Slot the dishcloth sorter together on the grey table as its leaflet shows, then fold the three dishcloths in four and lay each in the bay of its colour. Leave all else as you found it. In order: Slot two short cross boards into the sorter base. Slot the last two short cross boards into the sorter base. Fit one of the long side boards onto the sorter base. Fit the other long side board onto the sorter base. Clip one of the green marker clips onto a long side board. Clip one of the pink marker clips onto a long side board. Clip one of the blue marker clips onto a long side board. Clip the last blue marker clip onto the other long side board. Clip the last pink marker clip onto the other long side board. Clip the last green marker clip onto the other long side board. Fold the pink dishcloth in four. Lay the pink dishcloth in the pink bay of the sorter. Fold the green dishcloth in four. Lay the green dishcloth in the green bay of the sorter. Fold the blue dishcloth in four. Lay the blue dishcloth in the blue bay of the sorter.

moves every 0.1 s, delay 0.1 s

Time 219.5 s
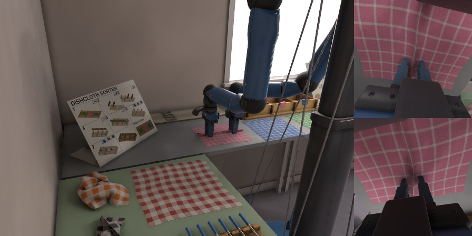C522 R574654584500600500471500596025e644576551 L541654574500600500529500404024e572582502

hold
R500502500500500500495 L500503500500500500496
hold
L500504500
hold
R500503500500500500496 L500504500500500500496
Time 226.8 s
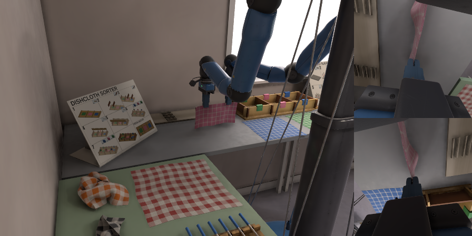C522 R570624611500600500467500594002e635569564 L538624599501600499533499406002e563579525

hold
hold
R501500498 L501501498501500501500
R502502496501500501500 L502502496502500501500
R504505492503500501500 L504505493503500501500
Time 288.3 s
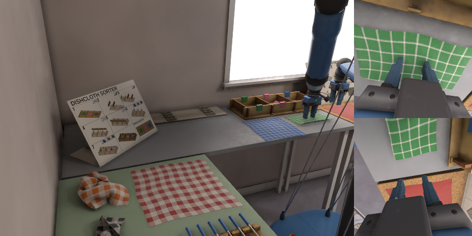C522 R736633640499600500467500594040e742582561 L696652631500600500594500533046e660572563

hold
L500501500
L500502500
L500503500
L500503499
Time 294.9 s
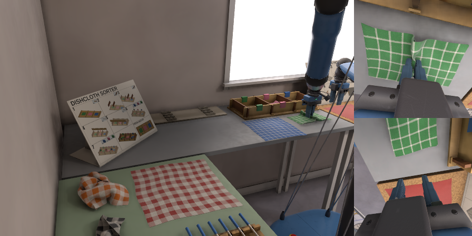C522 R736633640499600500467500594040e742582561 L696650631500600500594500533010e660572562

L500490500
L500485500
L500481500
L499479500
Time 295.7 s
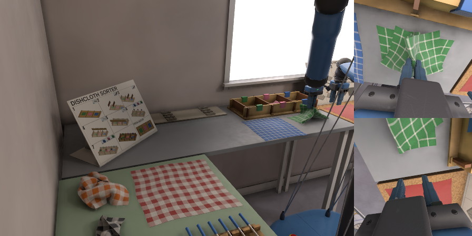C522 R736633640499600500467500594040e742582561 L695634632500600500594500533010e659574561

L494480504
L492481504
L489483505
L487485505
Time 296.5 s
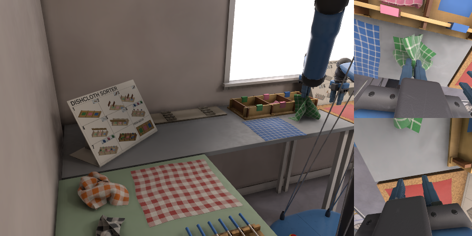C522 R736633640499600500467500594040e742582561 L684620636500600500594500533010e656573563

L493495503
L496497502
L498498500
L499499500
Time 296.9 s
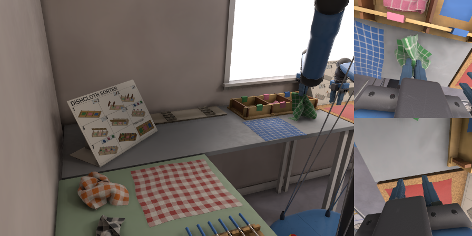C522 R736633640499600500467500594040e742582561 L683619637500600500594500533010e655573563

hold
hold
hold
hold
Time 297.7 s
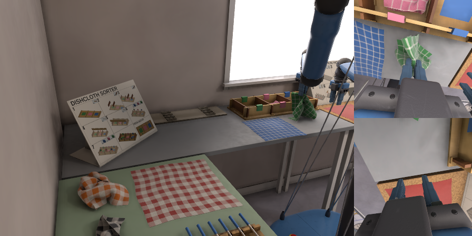C522 R736633640499600500467500594040e742582561 L683619637500600500594500533010e655573563

L505504497
L508506496
L511506495
L511507494
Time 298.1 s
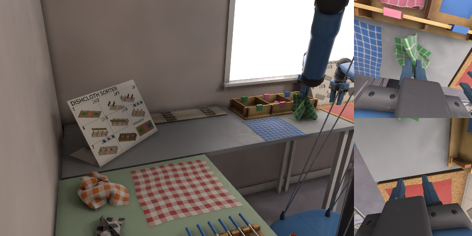C522 R736633640499600500467500594040e742582561 L686621635499600500594501533010e656573562

L511508494
L512508494
L511508494
L510509494
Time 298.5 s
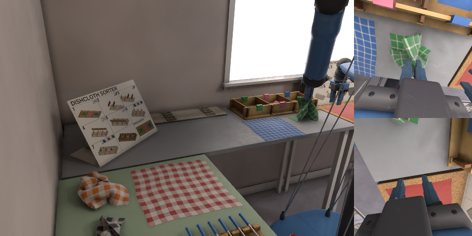C522 R736633640499600500467500594040e742582561 L692626632499600500594501533010e657574561

L509510495
L508510495
L507511495
L506513494
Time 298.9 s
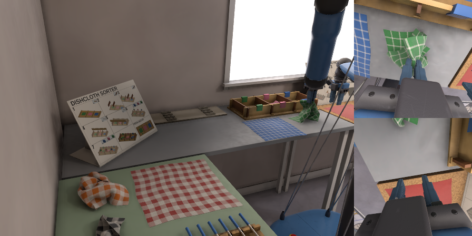C522 R736633640499600500467500594040e742582561 L695630630499600500594501533010e658574560

L505513495
L504513496
L503514497
L502514497
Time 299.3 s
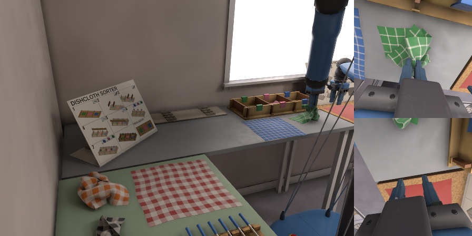C522 R736633640499600500467500594040e742582561 L697636629499600500594501533010e659574559

L502514499
L501514500
L500511500
L500509500
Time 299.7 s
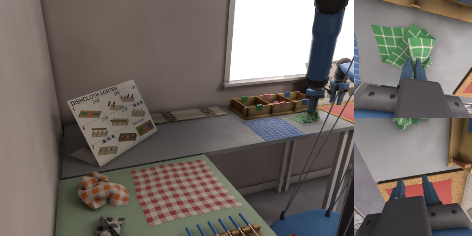C522 R736633640499600500467500594040e742582561 L697642628500600500594501533010e659574559

L500506500
L501503501
hold
L500500500
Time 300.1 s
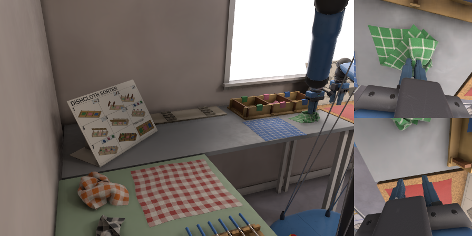C522 R736633640499600500467500594040e742582561 L697644629500600500594500533010e659574559

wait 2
L499498499
L499495499
L499490499
L498485498
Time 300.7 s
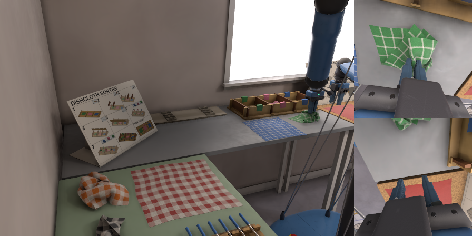C522 R736633640499600500467500594040e742582561 L697641628500600500594500533010e659574559

L497482497
L497481496
L498482493500500500500
L498485491
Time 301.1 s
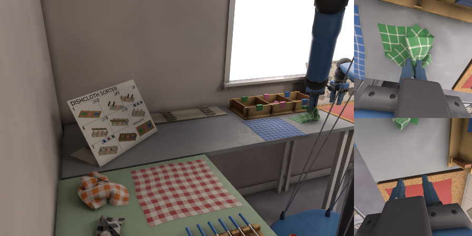C522 R736633640499600500467500594040e742582561 L696633626500600500594500533010e657576556

L498490487
L498494483500500500500
L499498480
L499502479
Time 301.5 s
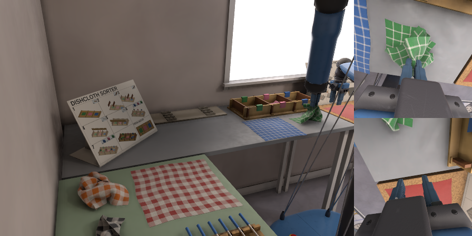C522 R736633640499600500467500594040e742582561 L695631618500600500594500533010e655578550

L499505480
L500507481
L500510482
L500513482
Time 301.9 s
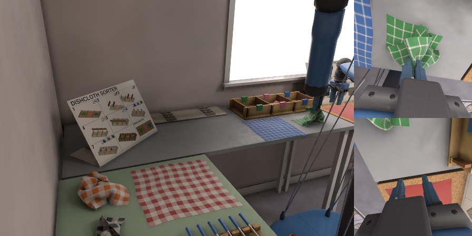C522 R736633640499600500467500594040e742582561 L695634611500600500594500533010e652580543

L500514483
L501515483
L501516484
L500516486
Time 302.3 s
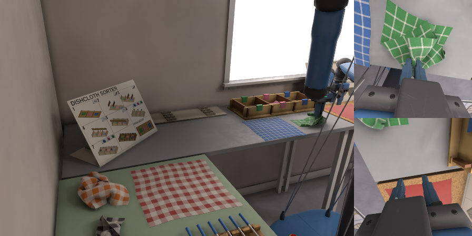C522 R736633640499600500467500594040e742582561 L695640604500600500594500533010e649581538

L499514489
L500511492
L500508495
L500505497
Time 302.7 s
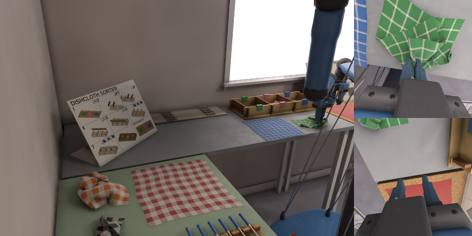C522 R736633640499600500467500594040e742582561 L695646600500600500594500533010e648582535

hold
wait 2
L500499500500500500510
L500498500500500500522
hold
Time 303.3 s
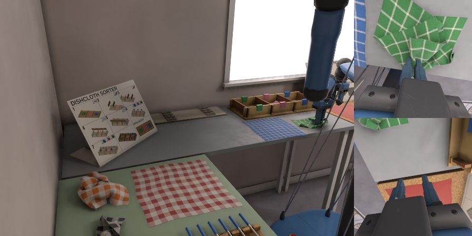C522 R736633640499600500467500594040e742582561 L695646600500600500594500533010e647582535

L500499500
hold
hold
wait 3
R499500499 L500495500500502500500
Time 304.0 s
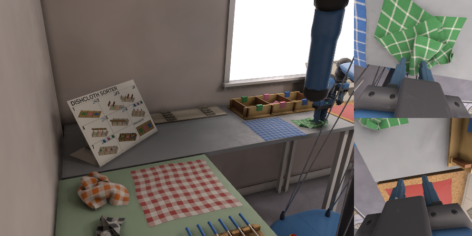C522 R736633640499600500467500594040e742582561 L695646600500600500594500533032e647582535

R498500499 L499490499500504500500
R496501498 L498482499500507500500
R494501497 L497475500500511500500
R493501496 L496475502500514500500
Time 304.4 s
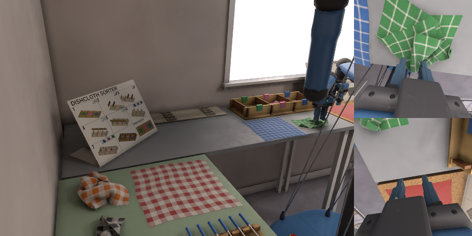C522 R735633639499600500467500594040e742582560 L694640599500600500597500525032e647582535

R492502495 L494481503499515500500
R492502495500499500500 L493490504499515500500
R492502495 L492497505500515500500
R492502496 L491500506500516500500
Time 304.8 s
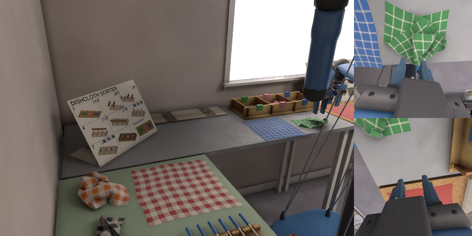C522 R731634637500600500466500594040e743582558 L691633601500600500600500503032e647582535

R491502496 L491500506500516500500
R491502496 L492500506500515500500
R492502495500499500497 L492501506500515500500
R492502495 L492501506500516500500
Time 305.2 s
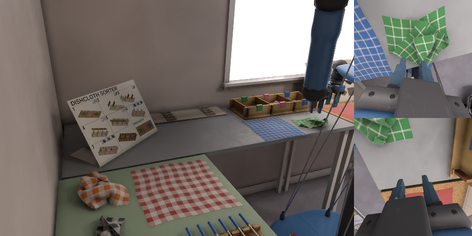C522 R727635635500600500465500594040e743582557 L687633604501600499597499476032e646582536

R492502496 L492501506500516500500
R492502496 L491500506501516501500
R492502495 L491500506501515501500
R492502495 L492501505500515500500
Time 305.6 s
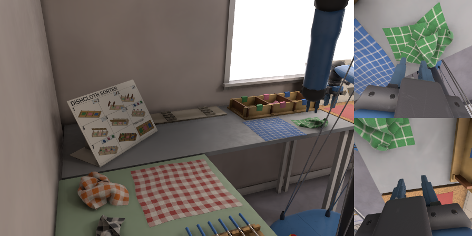C522 R724636634500600500465500594037e744582556 L684633606500600500590500456032e646582536

R491501495500499500500 L492501505500516500500
R491501496 L491500506500516500500
R492502496 L491500506500515500500
R492502496 L492500506500515500500
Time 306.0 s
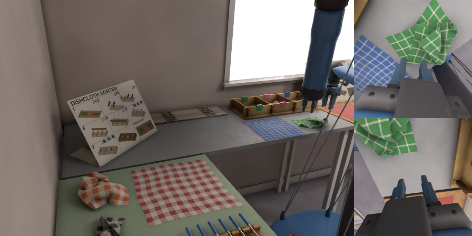C522 R720637632500600500464500593037e744582556 L680634609500600500577500436032e646582537

R492502496500499500497 L493501506500516500500
R492502495 L493502506500516500500
R492502495 L494503506500515500500
R492502496 L496504506500515500500
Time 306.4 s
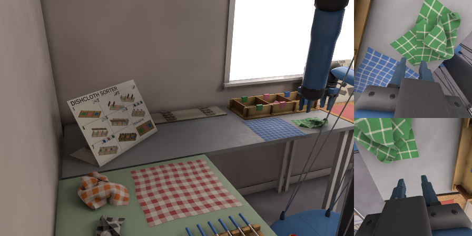C522 R717638630500600500463500593037e745582555 L677634612500600499559499419032e646581539

R492502496 L496505507500516500500
R492502495 L496505507501516501500
R491502495500499500500 L496504506501515501500
R491502495 L496504506500515500500
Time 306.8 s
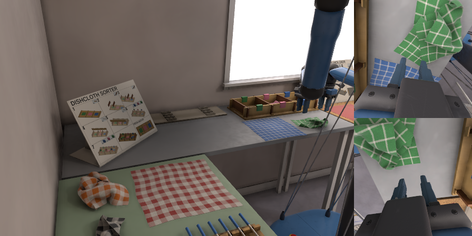C522 R713639628500600500463500593034e745582555 L675637615500600500538500407032e646581540

R492502496 L495505507500516500500
R492502496 L496505507500516500500
R492501496 L496505506500515500500
R493501496 L497503505500512500500
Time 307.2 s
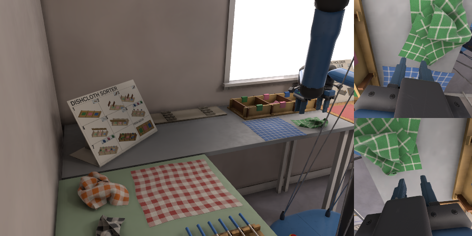C522 R709640626501600500463500593034e746582555 L673639618500600500515500401032e647581543

R495501497500499500497 L497503504500510500500
R496501498 L498502503500507500500
L499501501500504500500
hold
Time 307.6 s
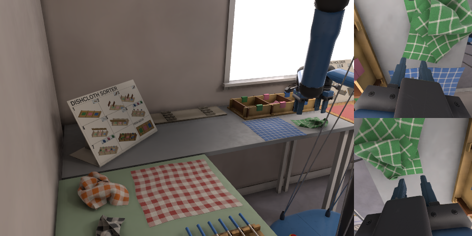C522 R707640625501600500462500592034e746582555 L672640619500600500501500400032e647580544

hold
hold
R500502499 L500502500
R499505499 L500505500
R499509499 L500509501
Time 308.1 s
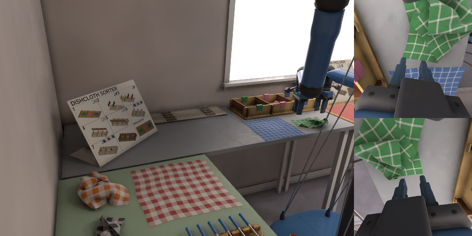C522 R707641625501600500462500592031e746582555 L672641619500600499501499400032e647580544

R498513499500500501500 L500513501501500500500
R498517499 L500517500
R499519499 L500518500
R500516500 L500516500
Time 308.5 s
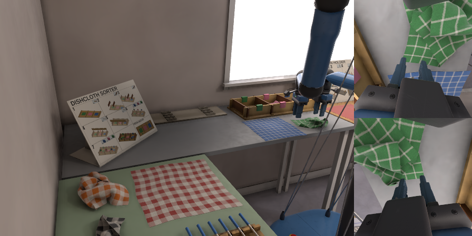C522 R706647625500600500462500592031e746582555 L672647619500600500501500400032e647580544

R500512500 L500512500
R500508500 L500508500
R500505500 L500505500
hold
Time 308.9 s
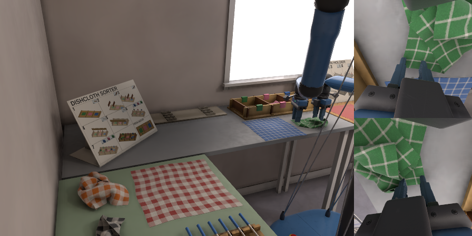C522 R706652625500600500462500592031e746582556 L672652620500600500501500400032e647580545

hold
hold
R500500500 L500500500
R500501500 L500501500
L500502500
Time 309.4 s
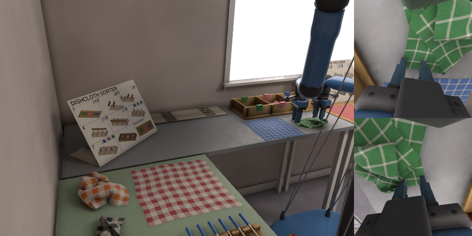C522 R706653625500600500462500592031e745582556 L672653619500600500501500400032e647580545

R500501500
hold
R500501500 L500501500
R500501500500500500496 L500502500500500500496
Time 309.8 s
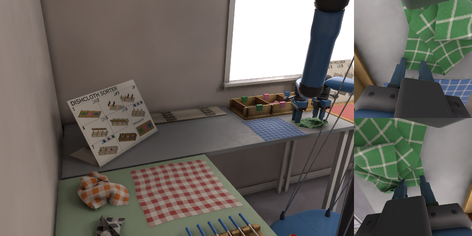C522 R706653625500600500462500592031e745582556 L672654619500600500501500400032e647580545

L500503500
R500501500
hold
hold
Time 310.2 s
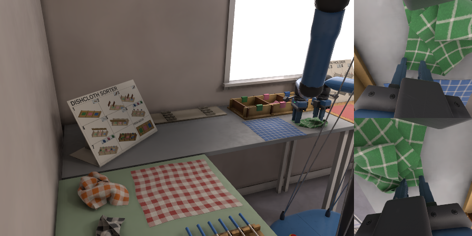C522 R706653625500600500462500592027e745582556 L672654620500600500501500400028e647580545

R500502500
R500502500500500500496 L500503499500500500496
hold
hold
hold
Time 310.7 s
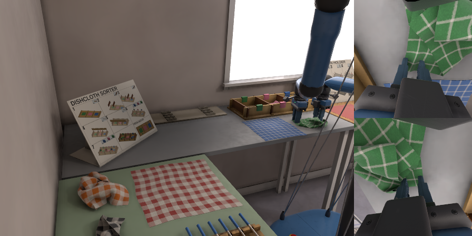C522 R706653625500600500462500592024e745582556 L672654620500600501501501400024e647580545

R500501500500500500496 L500503499500500500496
hold
hold
R500502501
R500502501500500500495 L499502500499500499495
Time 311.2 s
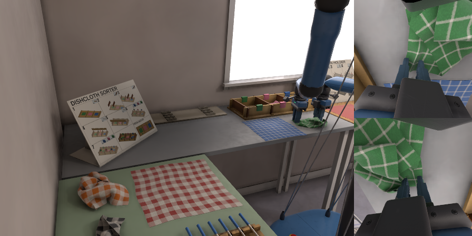C522 R706653625500600500462500592020e745582556 L672654620500600501501501400020e647580545

hold
L500503500500500500500
R500501500
R500501500500500500496 L500503499500500500496
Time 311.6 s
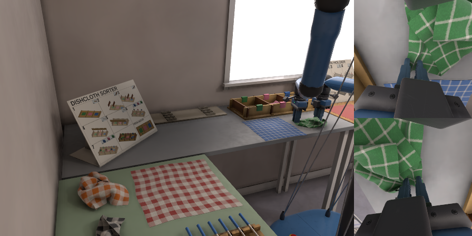C522 R706653625500600499462500592012e745582556 L672654620500600501501501400012e647580545

R500502501
hold
hold
R500502500501500500497 L499503499500500500497
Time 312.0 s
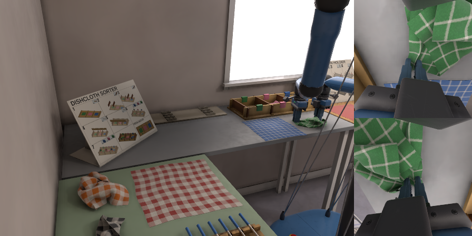C522 R706653625499600499462501592012e745582556 L672654620500600501501501400012e647580545

hold
hold
hold
R500502500500500500497 L500503499499500500497
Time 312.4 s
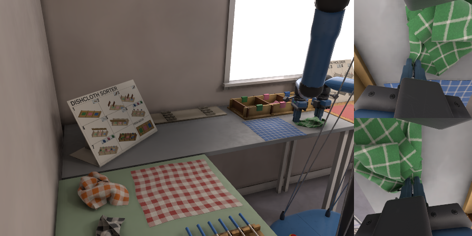C522 R706653625499600500461500592008e745582556 L672654620500600501501501400008e647580545

hold
R500502501500500500507 L500503499500500500504
hold
L499503499499500500495
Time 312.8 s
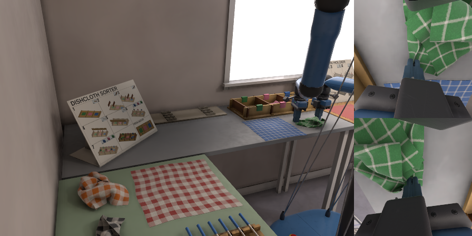C522 R706653625499600500461500592004e745582556 L672654620500600501501501400004e647580545

R500502500500500499495
R501502500
hold
hold
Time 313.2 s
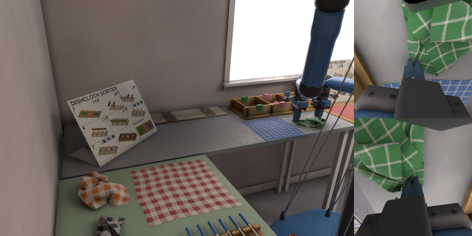C522 R706653625500600500461500592000e745582556 L672654620500600500501500400002e647580545

hold
hold
hold
L500504499
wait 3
R500500501
hold
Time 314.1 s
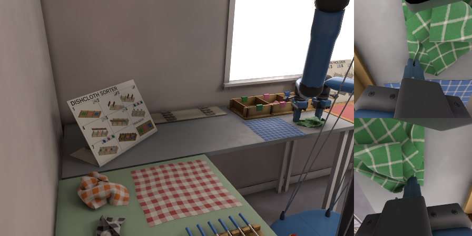C522 R706653625500600500461500592000e745582556 L672654620500600500501500400002e647580545

hold
hold
R500500500500500500512
hold
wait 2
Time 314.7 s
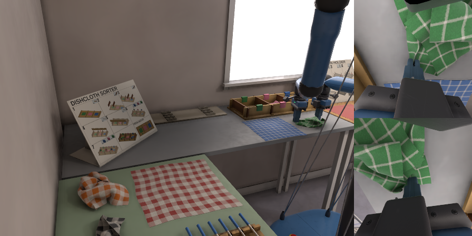C522 R706653625500600500461500592001e745582556 L672654620500600500501500400002e647580545

hold
hold
R500501501500500500510
hold
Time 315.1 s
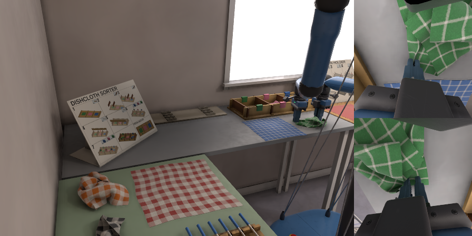C522 R706653625500600500461500592019e745582556 L672654620500600500501500400002e647580545

R500500500500500500510
hold
R500501500500500500504
R500499500
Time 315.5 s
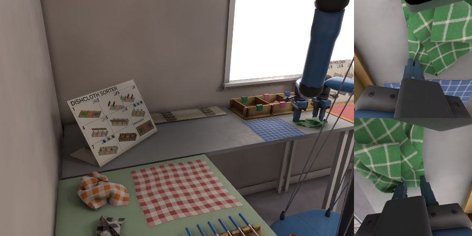C522 R706653625500600500461500592036e745582556 L672654620500600500501500400002e647580545

R500496500500500500504
R500494500
R500493501
R500495501
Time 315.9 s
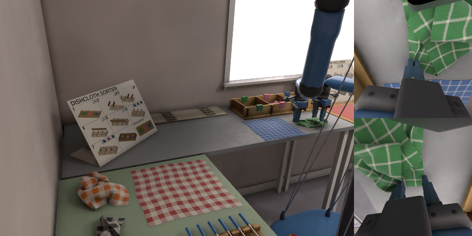C522 R706651625500600500461500592040e746582556 L672654620500600500501500400002e647580545

hold
hold
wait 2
R500501500500501500500
R501502500500502500497
